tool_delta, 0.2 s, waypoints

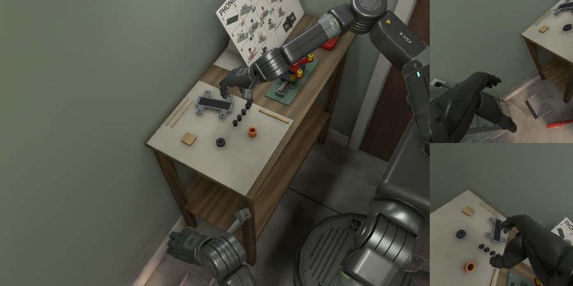R -27 946 775, -3 100 2, -84 -4 54, 68, tips 15 6 124, 24 88 125, 6 88 125, -10 40 66, -21 39 59. L -138 940 294, 0 100 0, 82 0 -57, 96, tips 15 12 123, 21 -106 124, 4 -106 125, -13 -107 122, -28 -104 102. Base. Camera 1926, -9 84 54, 99 10 0

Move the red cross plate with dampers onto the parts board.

R439488499501500500501t500500500i500501500m500500500r500500499l500500500 L501500499500500500500 B500500500
